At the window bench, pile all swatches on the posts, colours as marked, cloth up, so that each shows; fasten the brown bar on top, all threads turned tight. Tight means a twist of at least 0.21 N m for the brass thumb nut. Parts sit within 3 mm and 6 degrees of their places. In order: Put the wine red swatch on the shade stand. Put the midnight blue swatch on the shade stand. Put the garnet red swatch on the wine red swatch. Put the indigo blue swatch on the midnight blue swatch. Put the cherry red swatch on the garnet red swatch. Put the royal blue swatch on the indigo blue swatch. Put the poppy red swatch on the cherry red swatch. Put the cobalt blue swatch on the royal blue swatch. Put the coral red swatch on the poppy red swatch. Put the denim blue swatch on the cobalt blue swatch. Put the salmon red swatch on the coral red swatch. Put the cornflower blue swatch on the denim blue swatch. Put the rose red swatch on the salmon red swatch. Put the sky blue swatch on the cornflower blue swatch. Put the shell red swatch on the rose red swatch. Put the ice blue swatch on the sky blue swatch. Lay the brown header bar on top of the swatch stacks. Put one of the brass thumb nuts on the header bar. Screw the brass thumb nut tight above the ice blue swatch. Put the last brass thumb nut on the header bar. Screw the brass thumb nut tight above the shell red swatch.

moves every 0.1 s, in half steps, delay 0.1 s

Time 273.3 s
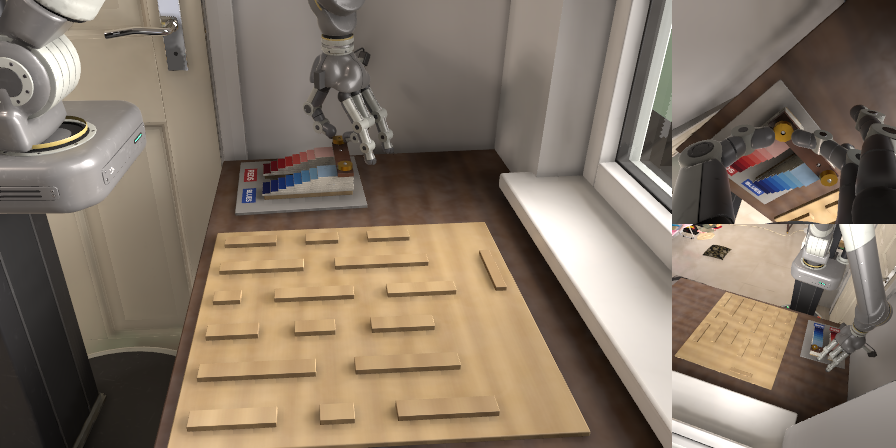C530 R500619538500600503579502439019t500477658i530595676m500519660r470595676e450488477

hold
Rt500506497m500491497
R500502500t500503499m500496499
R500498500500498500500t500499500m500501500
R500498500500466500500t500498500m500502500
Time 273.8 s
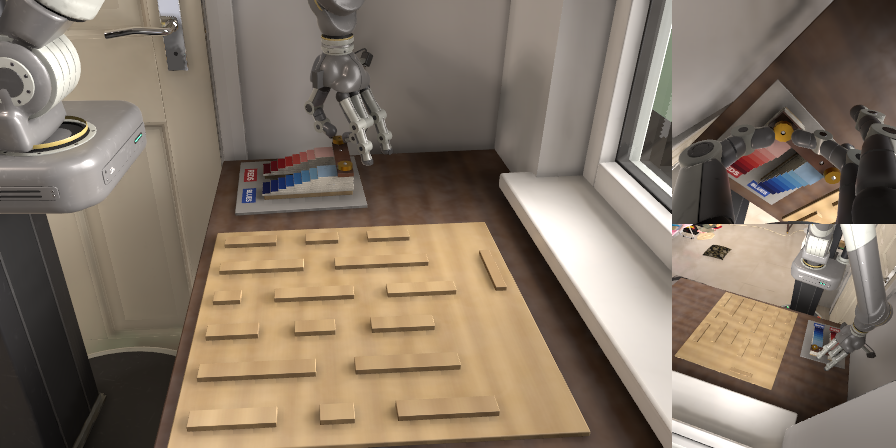C530 R500619538500600503575502433019t500477658i530595676m500519660r470595676e450488478

R500498500501422498500t500497500m500503500e517512475
R500500500501400498500i500504498r500504498
R501500498499396497500t500499500i500514493r500514492
R502500501499396497500i500517491m500501500r500520488e518518473
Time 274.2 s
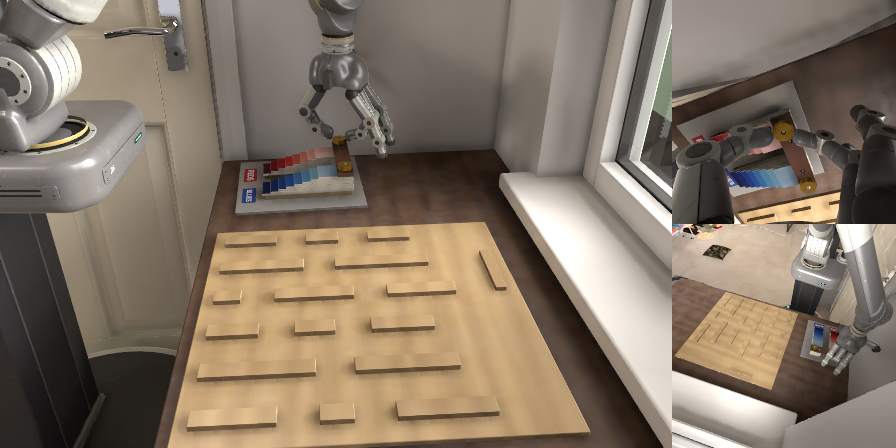C530 R500619538500600503597501476024t500475658i530596675m500522660r470596676e452490474

R500500500501396498500i500519488r500519488
R500500500501420498500i500514490r500514490
R500500500500462500500i500511491r500510493
Ri500507494
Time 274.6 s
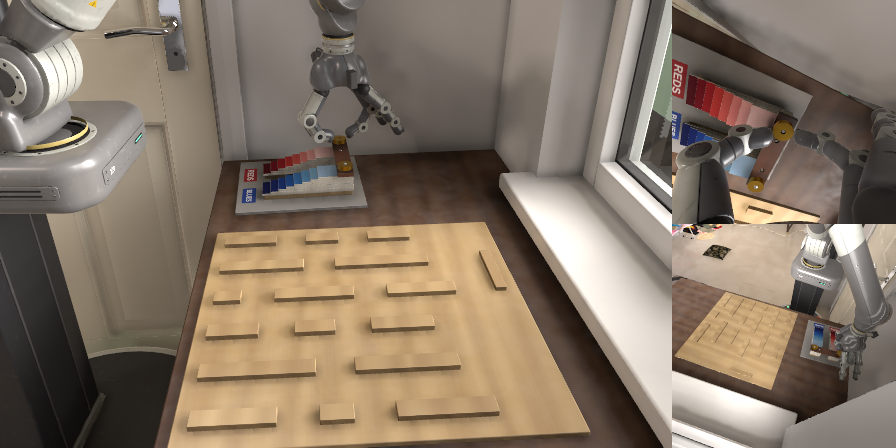C530 R500618539500600503588498547025t500474658i530617663m500523660r470618662e455493468

R500500500r500503498
Rr500501499
Ri500501499
Rt500505500m500496500
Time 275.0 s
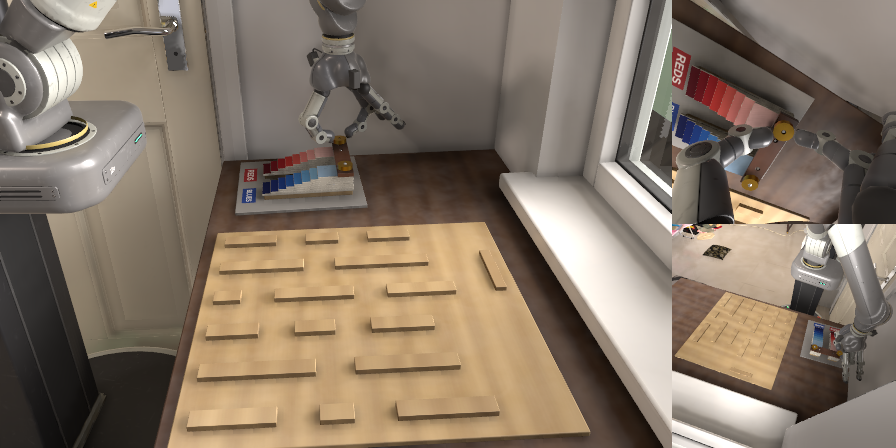C530 R500619539500600503586499551025t500474658i530624657m500523660r470624657e456494468

Rm500495500
R500500500500502500500t500505500m500495500
Rt500499500m500499500
R500500500500508500500t500501498i500498502m500496497r500501499
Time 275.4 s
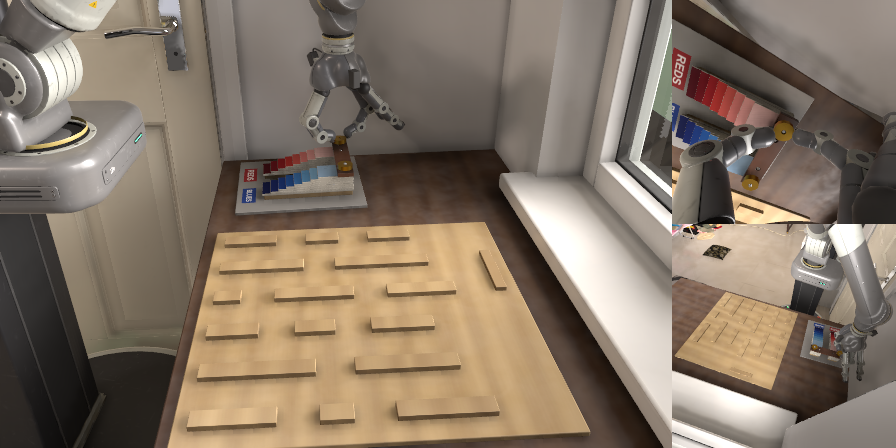C530 R500618539500600503587499550020t500477659i530624657m500520661r470623659e456494468

R500502500500544500500t500504497i500496504m500492496r500497503
R500500500499582502500t500506497i500492506m500490495r500493506e489488517
R498500499499600502500i500492506r500491507
R500500500501604503500i500492506r500491507
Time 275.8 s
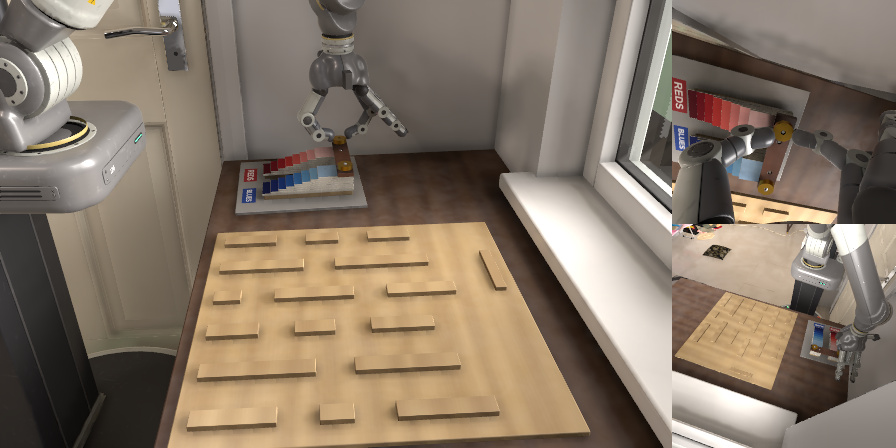C530 R500619539500600503596499528020t500477658i530622659m500520660r470621661e454492470

R500500500501604503500i500492505r500493505
R500500500499602502500i500492505r500494504e486488524
R500500500499570502500i500492505r500497502
R500500500500528500500i500493504r500496502
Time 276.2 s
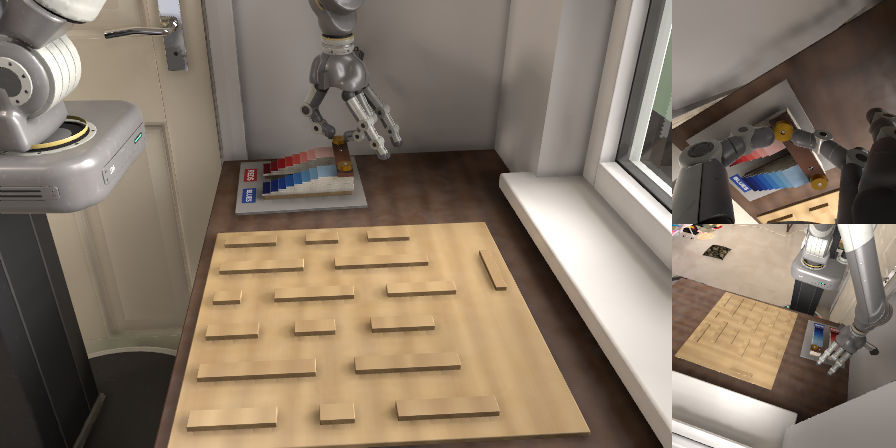C530 R500619538500600503582501443020t500477658i530610668m500520660r470609669e451489476

Ri500493504r500496502
Ri500493504r500496502
Rm500491496r500496502
Rt500503499i500501500m500496499r500499501
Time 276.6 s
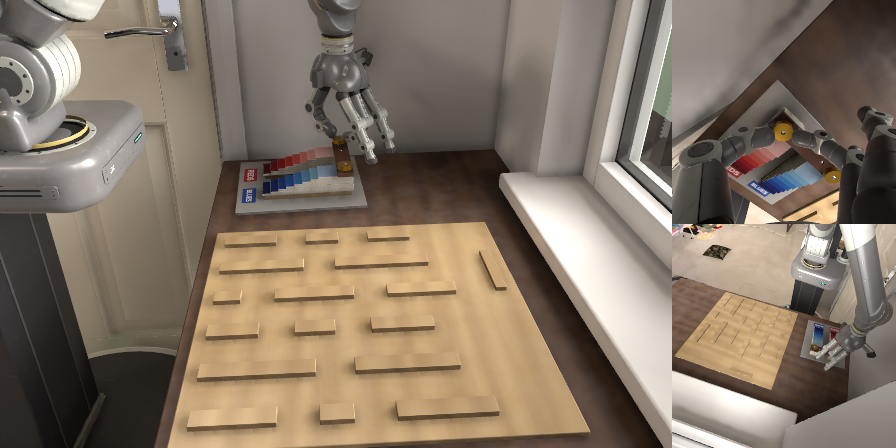C530 R500619538500600503574501433020t500477658i530601673m500520660r470604672e450488477

R500500500500498500500t500499500i500504498m500501500r500502499
R500500500500466500500t500498500m500502500
R500500500500422500500t500497500m500503500
R500500500499400497500t500498500i500502498r500502499
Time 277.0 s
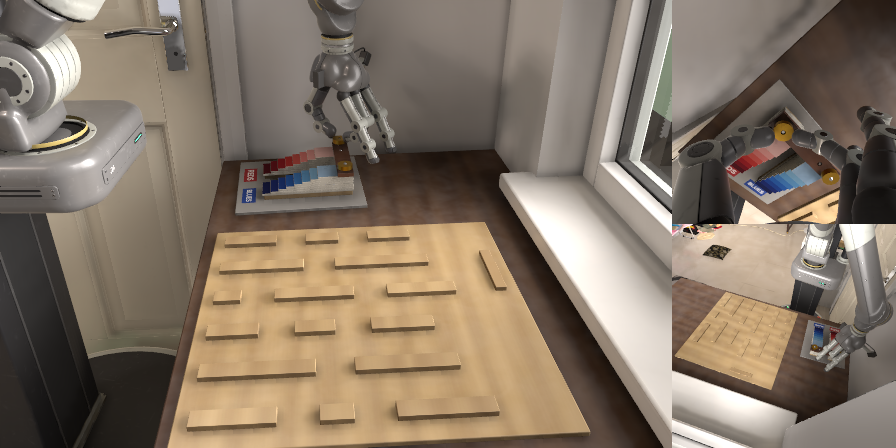C530 R500619539500600503581501442021t500476658i530603672m500520660r470605672e451489476

R500500500499396497500i500511493r500510493
R500500500501396498500i500514491r500513491e520518470
R500500500501396498500r500512491
R501500498501420498500i500509493r500510492
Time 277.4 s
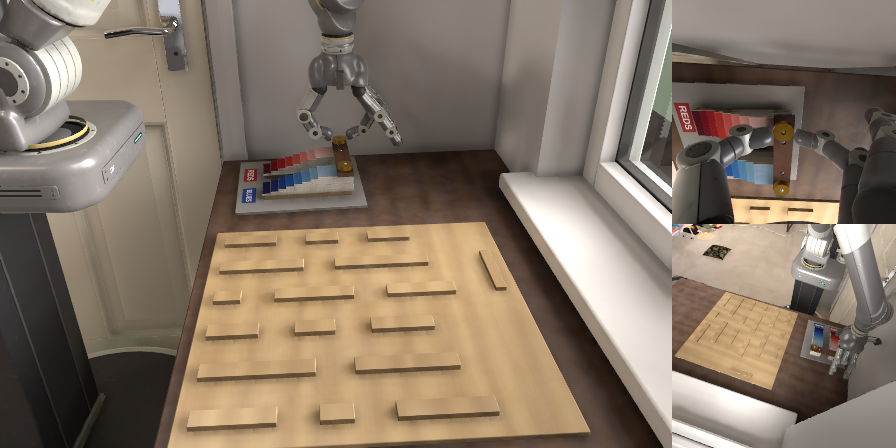C530 R500618539500600503599499516025t500474658i530612666m500523660r470614666e454492471

R499500502500462500500t500501500i500507494
Ri500506496r500504496
R500500500r500502498
Ri500502499
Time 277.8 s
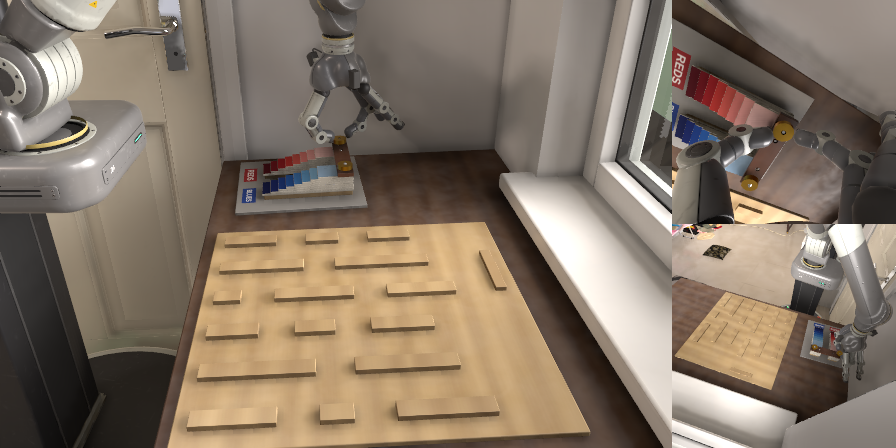C530 R500619539500600503586499551025t500475658i530623658m500523660r470623659e456494468

Rt500505500m500495500
hold
R500500500500502500500t500505500m500495500
Rt500500499m500498499
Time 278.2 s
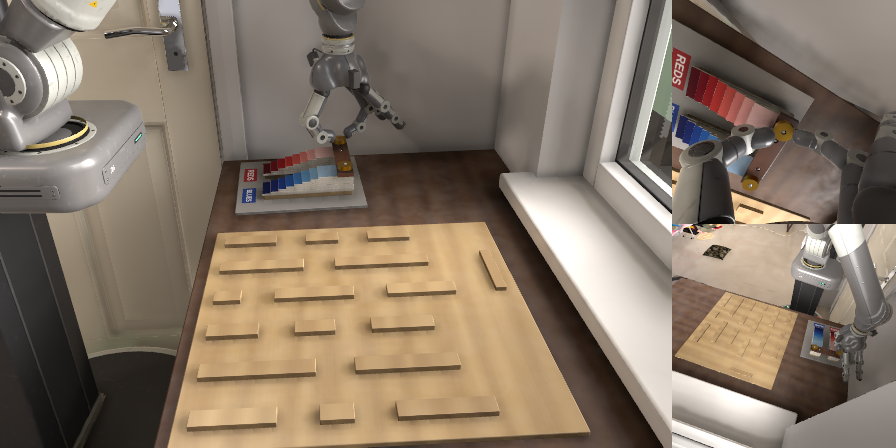C530 R500619539500600503586499550020t500477658i530624658m500520661r470624657e456494468

R500502500500524500500t500502498i500499501m500494497r500496503
R500502500499566502500t500505497i500494505m500491495r500493506e491492513
R500500500499594502500t500506497i500490508m500490495r500492506
R500500500499602502500t500507497m500489495r500492506
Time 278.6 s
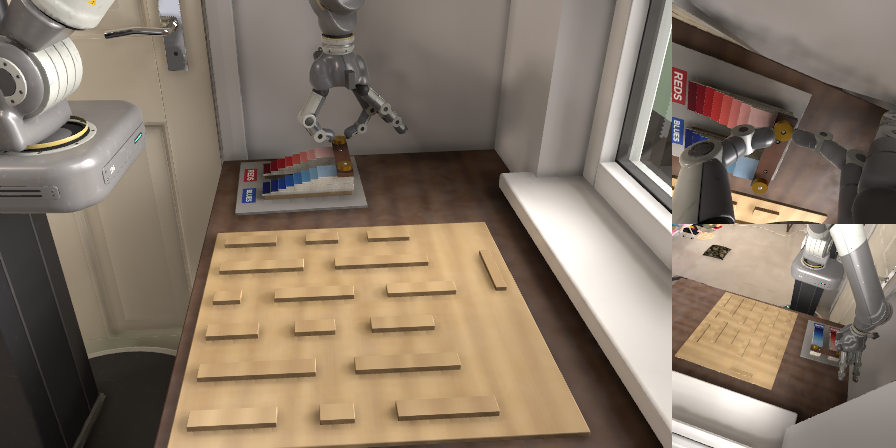C530 R500619539500600503596499528020t500477658i530622659m500520660r470621660e455493470

R500500500499602502500i500492506r500492506e484486523
R500500500501604503500i500492505r500492505
R500500500501590503500i500492505r500492505
R500500500500550500500i500492505r500492505
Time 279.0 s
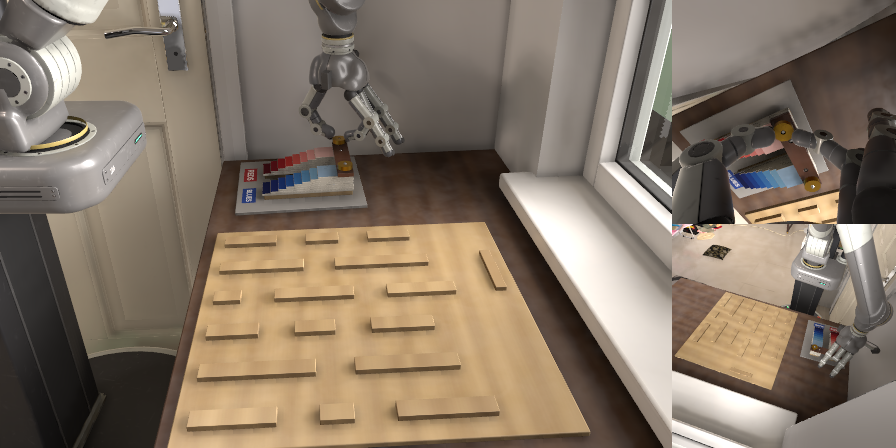C530 R500619538500600503587502452020t500477659i530611668m500520660r470611668e451489475

Rt500507496i500492505r500492505
R500500500500500500500i500493504r500492505
Rr500493504
Rt500504498i500499500m500493497r500497501
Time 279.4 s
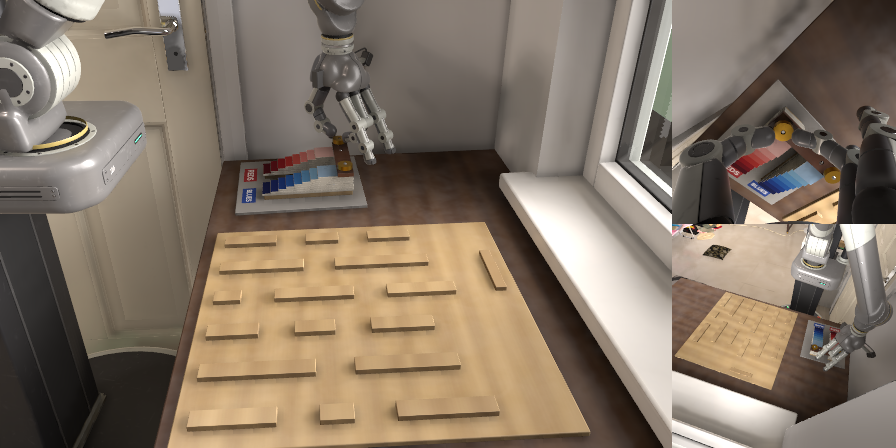C530 R500619538500600503574502433020t500477659i530601674m500520660r470601674e450488477

Rt500501499i500502499m500498499r500503498
R500500500500486500500t500499500m500501500r500505497
R500500500499444497500t500497500i500502499m500503500
R500500500499408497500e520514474
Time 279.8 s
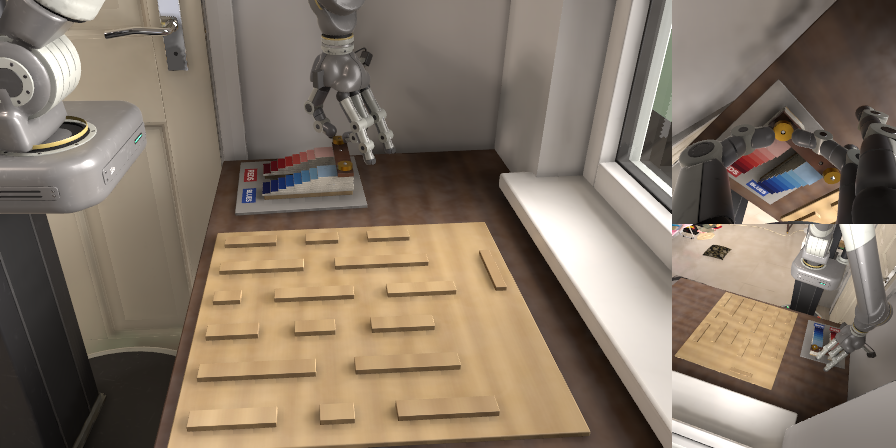C530 R500619538500600503577502437020t500477659i530602673m500520660r470600674e450489477

R500500500499396497500t500498500i500510494m500503500r500510494
R501502498501396498500i500515490m500501500r500514491
R500500500501396498500i500515490r500515490
R500500500499404497500i500512490r500512491
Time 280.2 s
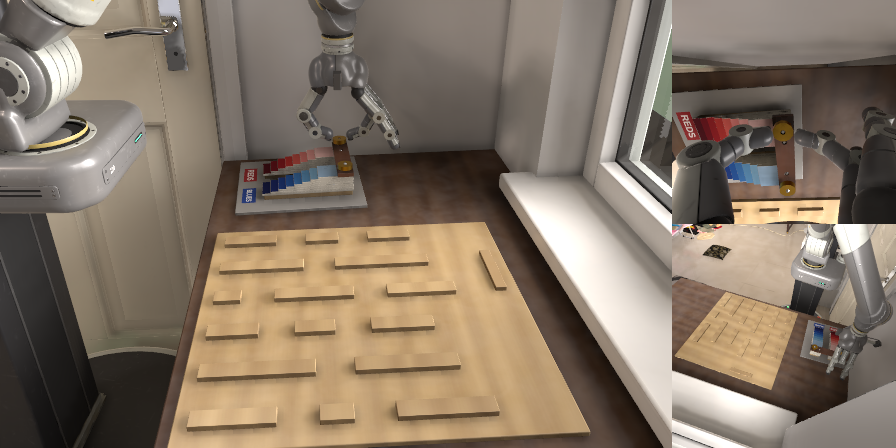C530 R500619539500600503600499506025t500474658i530610668m500523660r470610668e454491471

R500500500498442499500i500508493r500509493e512514486
R497500501500480500500t500501500i500505496r500506495
Ri500505496
hold
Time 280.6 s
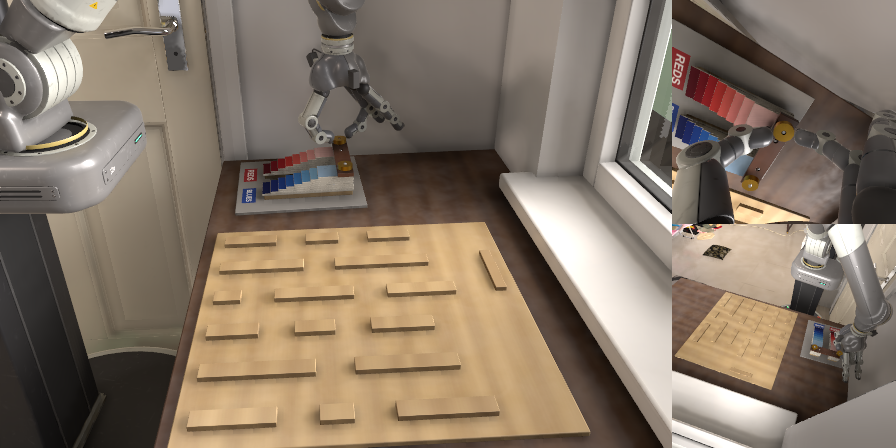C530 R500619539500600503586498551025t500474658i530619662m500523660r470623658e456494468

Rt500504500i500504497m500495500r500501499
Rt500505500
R500500500500502500500m500495500
Rt500499499m500499499
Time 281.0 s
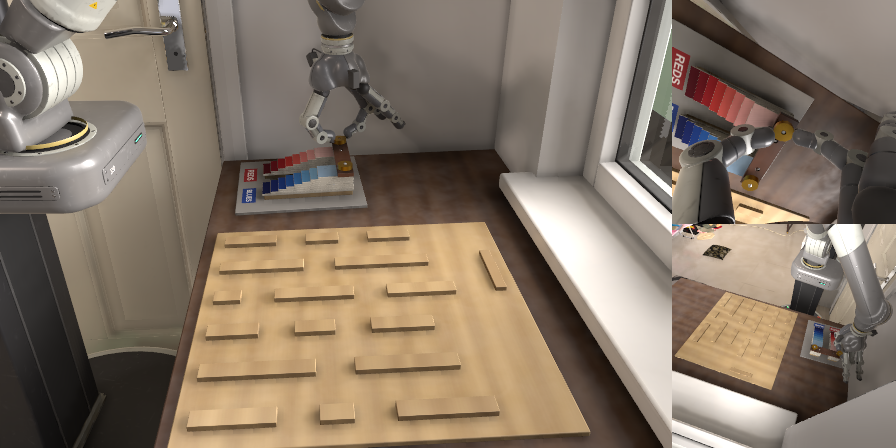C530 R500619539500600503586498551020t500477658i530624658m500520661r470624657e456494468

R500502500499508502500t500501498i500499500m500495497r500498502
R500502500499544502500t500504497i500496503m500492496r500494505
R501500498499582502500t500506497i500493506m500490495r500493506
R501500498501600503500i500493505r500492506
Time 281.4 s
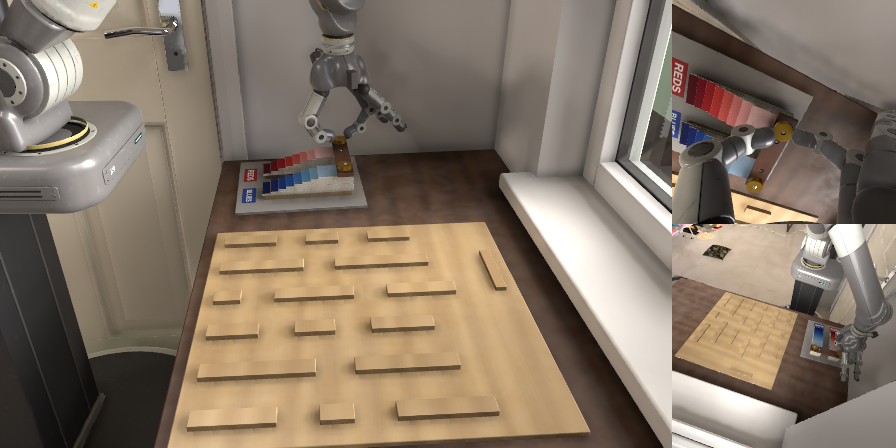C530 R500619539500600503593499537019t500477658i530619662m500520660r470622659e455493469

R501500498501604503500i500495504m500489495r500492506e485484521
R498500499499604502500i500495503r500492506
R498500499499602502500i500494504r500492505
R500500500499572502500r500492505
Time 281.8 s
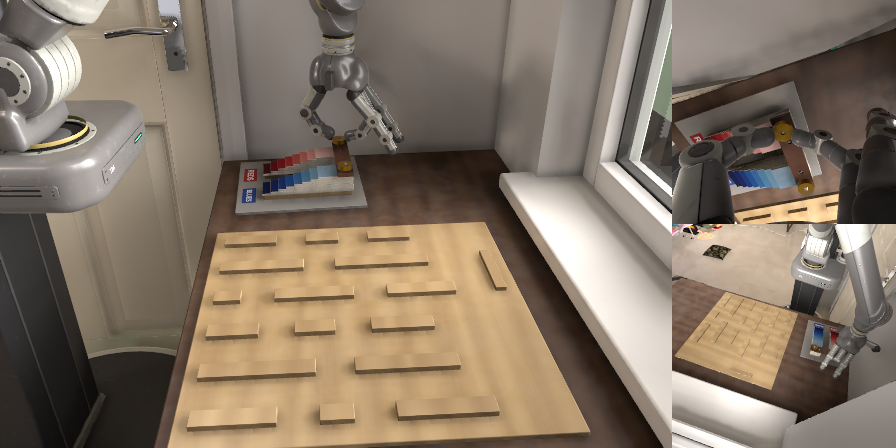C530 R500619539500600503595501470019t500477658i530612667m500519660r470614665e452490475

R500500500500528500500i500494504r500492505
Rm500490496r500492505
R500500500500500500500r500492504
hold
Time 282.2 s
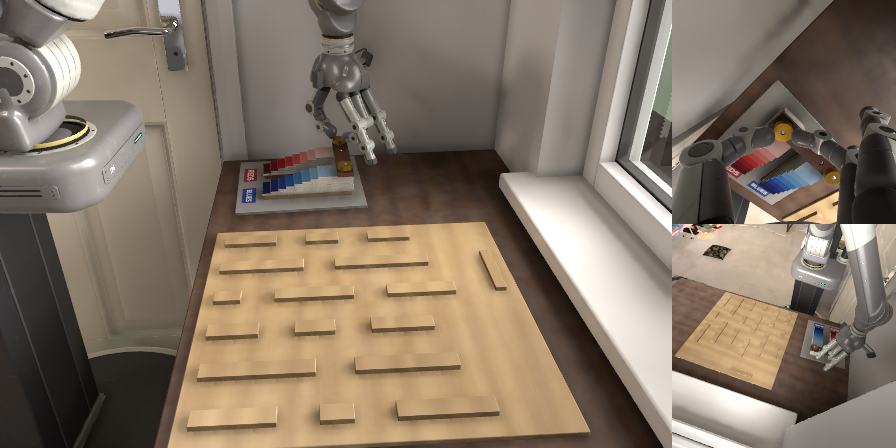C530 R500619538500600503574502433019t500477658i530604672m500519660r470603673e450488478

Rt500506497i500500499m500491496r500496502
Rt500503499i500501500m500496499r500501500
R500500500500496500500t500499500m500501500r500503499
R500500500500466500500t500498500m500502500e510508485
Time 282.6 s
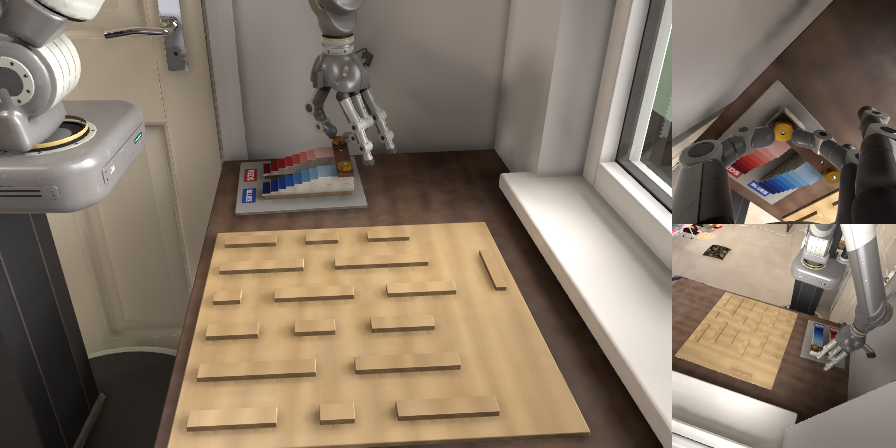C530 R500619538500600503575502433019t500477658i530604672m500519660r470598675e450488478

R500500500501422498500t500497500m500503500
R501500498501400498500
R500500500499396497500i500508494m500502500r500511493
R499500502499396497500i500509494r500516490e518518473
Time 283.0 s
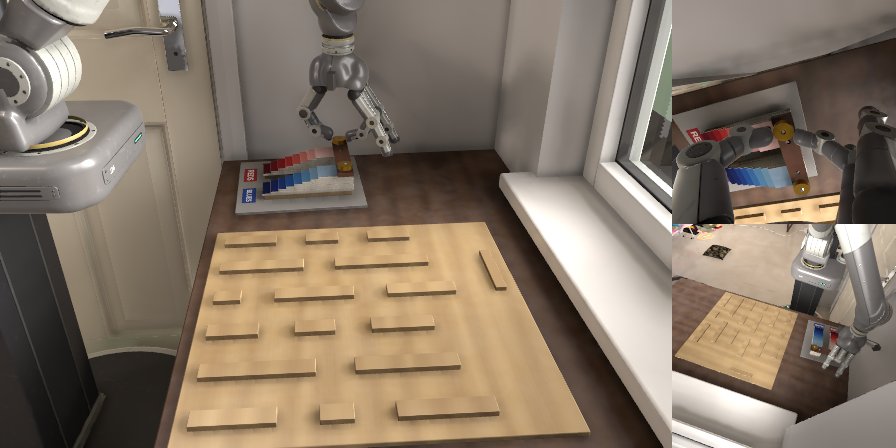C530 R500619538500600503599500486024t500474658i530605672m500522660r470600674e452490473

R500500500501396498500t500500499i500515489r500516489
R501500498501420498500r500514490
R500500500500464500500i500507494r500510492
R499500502500492500500i500505495
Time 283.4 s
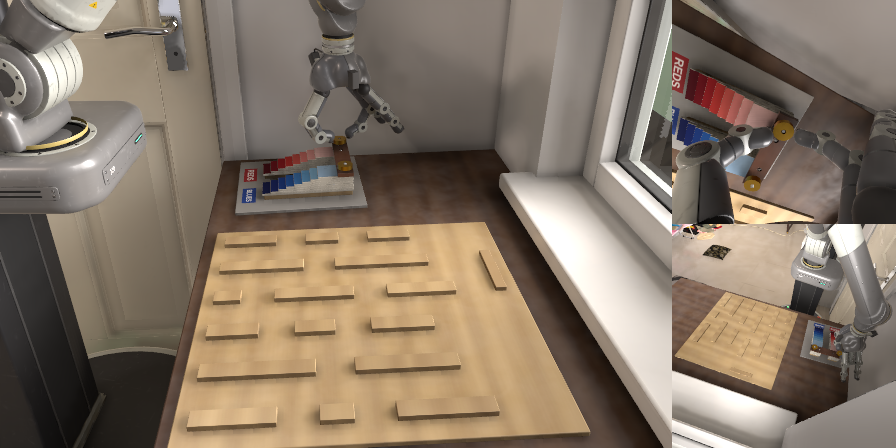C530 R500619538500600503587499550025t500474658i530619662m500523660r470621660e456494468

Ri500505496
Ri500503497r500503497
Rt500505501i500506495m500495500r500503497
R500500500500502500500
Rt500505500m500495500
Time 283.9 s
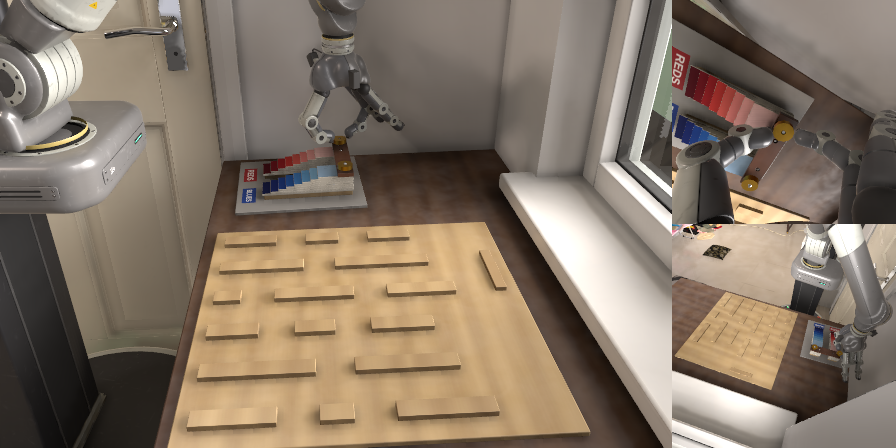C530 R500619539500600503586499551023t500475658i530620661m500522660r470622660e456494468

Rt500500499m500498499
R500500500500524500500t500502498i500499500m500494497r500501499
R500500500499566502500t500504497i500495504m500491495r500497502
R500500500499594502500t500506497i500492507m500490495r500493505e488488519
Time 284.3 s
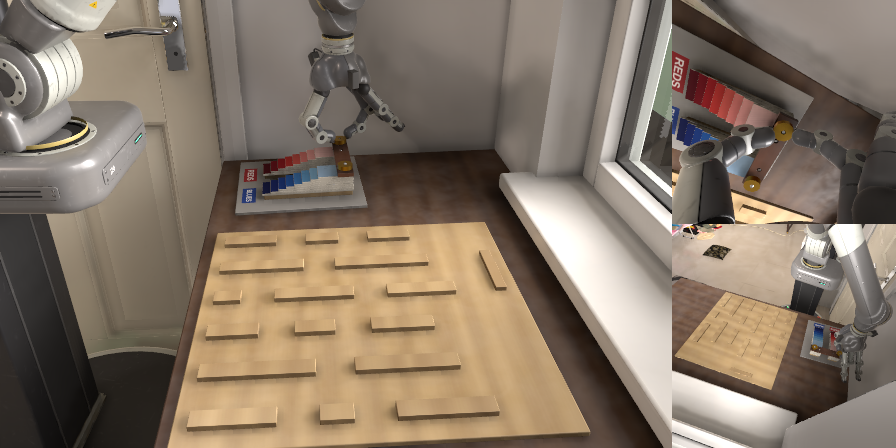C530 R500619539500600503590499543020t500477658i530623659m500520661r470621660e455493469

R498500499501602503500i500493505m500489495r500493505
R498500499501604503500t500506497i500494504r500496503
R498500499499604502500i500495504r500499501
R500500500499590502500i500492505
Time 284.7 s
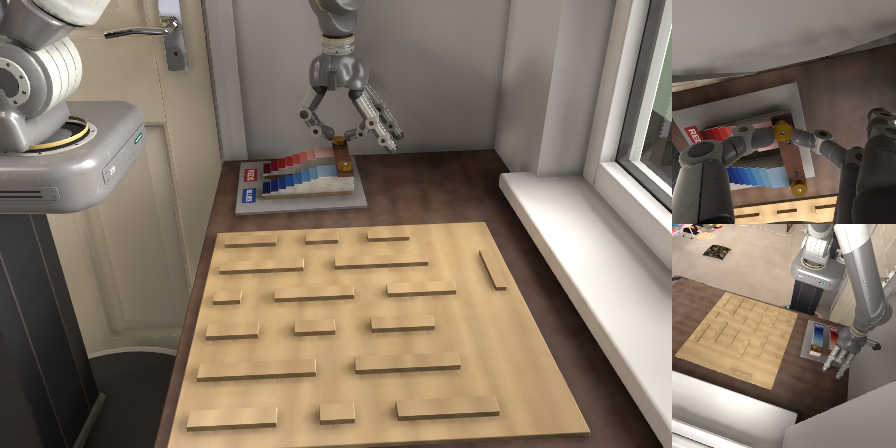C530 R500619538500600503595501470019t500477658i530612668m500519660r470608670e452490474

R500500500499550502500
R500500500500514500500
Ri500496502m500490495r500499500
hold
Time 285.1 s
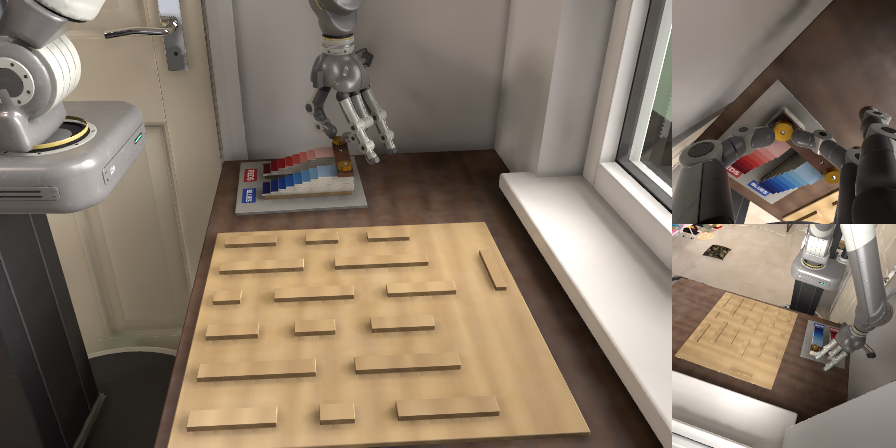C530 R500619538500600502574502433019t500477658i530604672m500519660r470609670e450488477

Rt500504498i500498501m500493497
Rt500501499i500501499m500498499r500501500
R500500500500486500500t500499500i500502499m500501500r500502500
R500500500500444500500t500497500m500503500e514510480
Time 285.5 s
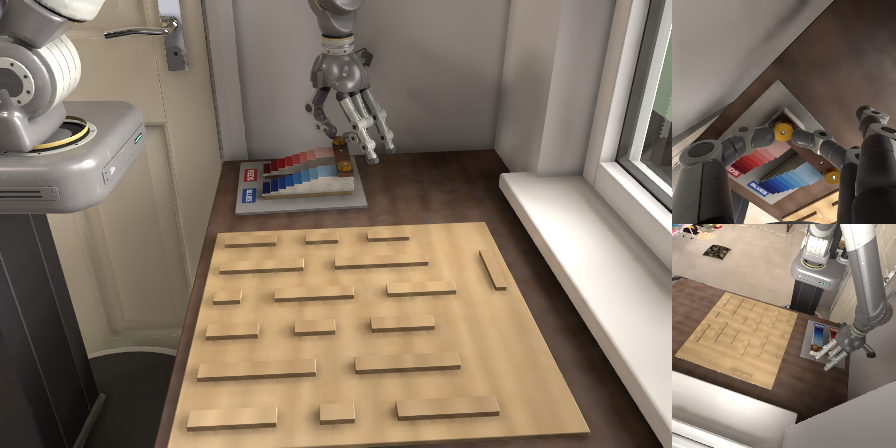C530 R500619538500600503575501433019t500477658i530602673m500519660r470608670e450488477

R500500500501408498500t500496500m500503500
R501500498501396498500t500498500i500502499m500503500r500501500
R500500500499396497500i500511493r500508494
R499500502499396497500i500514490e520518474
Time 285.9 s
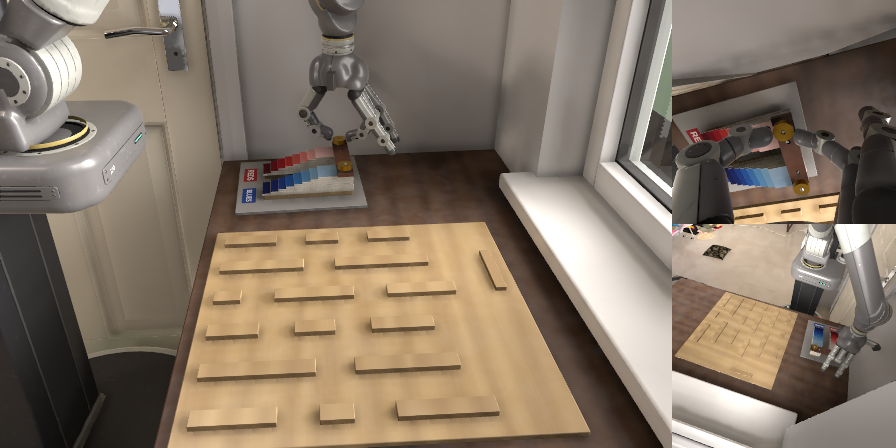C530 R500619538500600503599500486025t500474658i530604672m500522660r470608670e453491473

R499500502501404498500t500501500i500512491r500511492
R501500498501442498500i500510492r500509492
R501500498500480500500i500507494r500507494
Ri500505496
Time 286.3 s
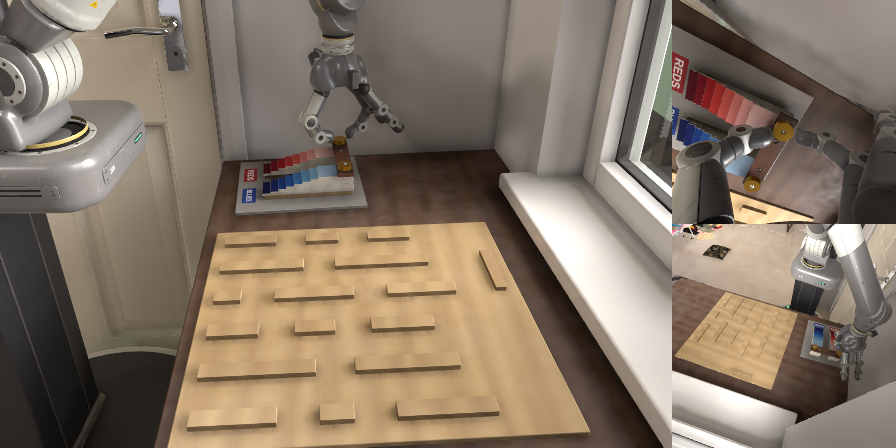C530 R500619538500600503587498549026t500474658i530619662m500523660r470620662e456494468

hold
Rt500504500i500501499m500495500r500503497
Rt500505500
R500500500500502500500m500494500r500501499
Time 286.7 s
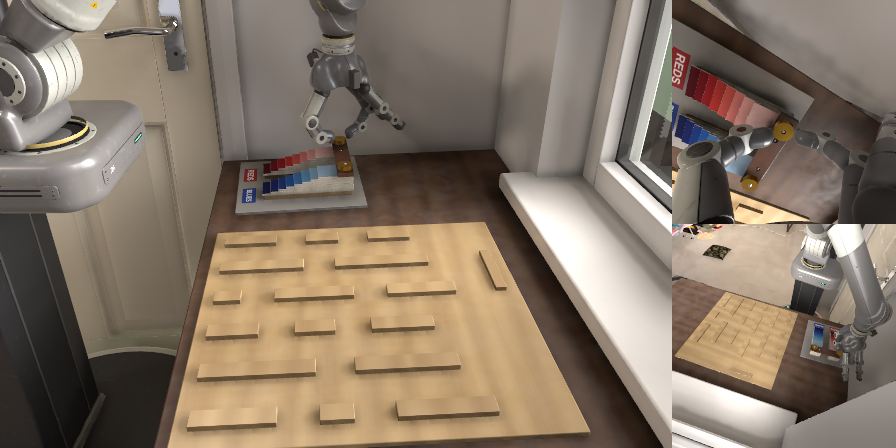C530 R500619539500600503586499551024t500475658i530624657m500522660r470624658e456494468

Rt500500499m500499499
R500502500500508500500t500502498i500502498m500495497r500501499
R500502500500544500500t500504497i500498501m500491495r500497502
R500500500499582502500t500505497i500494504m500490495r500493506
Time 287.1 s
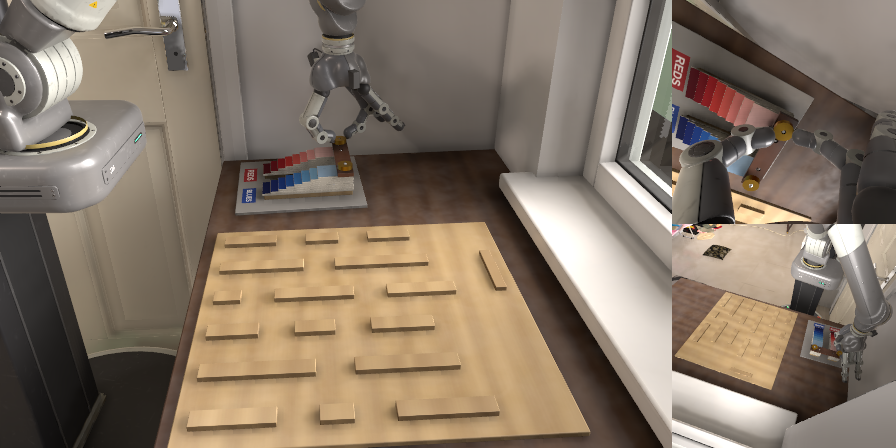C530 R500619539500600503588499548020t500477658i530621661m500520661r470622659e456494468

R500500500499600502500i500493505r500492506e487488522
R500500500499604502500t500506497i500496503m500489495r500494504
R500500500501604503500i500499501r500495503
R500500500501602503500t500507497i500501500r500493505
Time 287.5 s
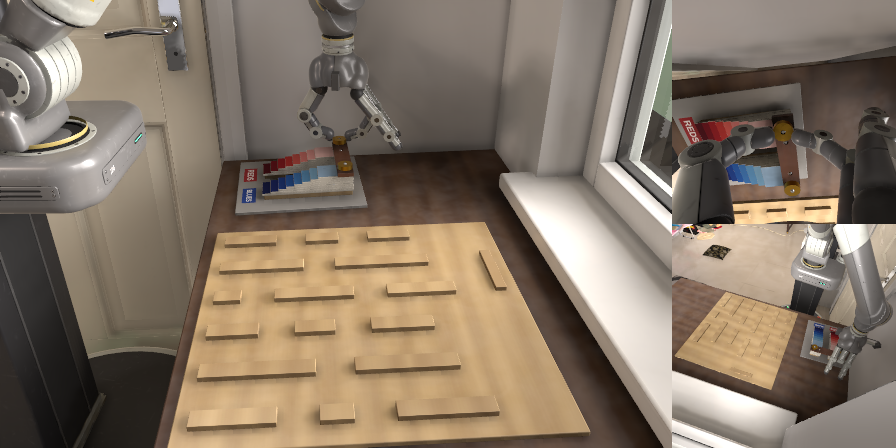C530 R500619538500600502598500480020t500476658i530608670m500520660r470612667e453491473

R500500500499572502500r500492505
R500500500500530500500r500494503
Ri500497502r500499500
Ri500496503r500498501
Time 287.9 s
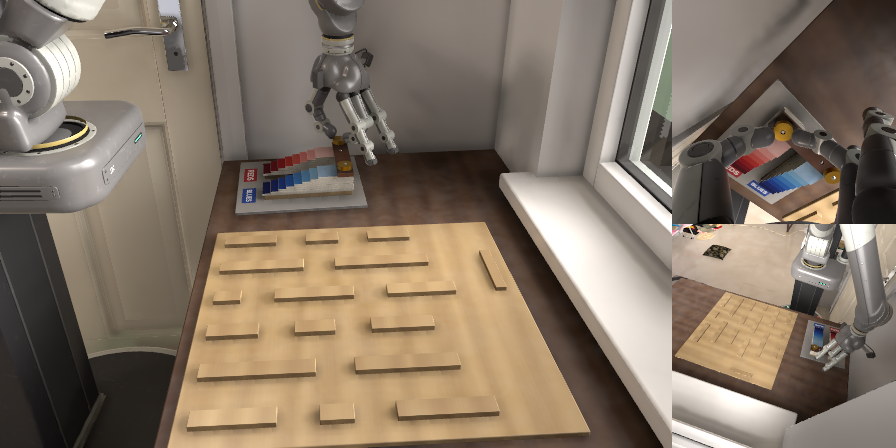C530 R500619538500600503575502433020t500476658i530608670m500519660r470604672e450488477

Rt500506497m500491496r500495502
Rt500503498i500500499m500496498r500497501
R500500500500496500500t500499500i500503498m500501500r500502499
R499500502498464499500t500498500m500502500e511508487
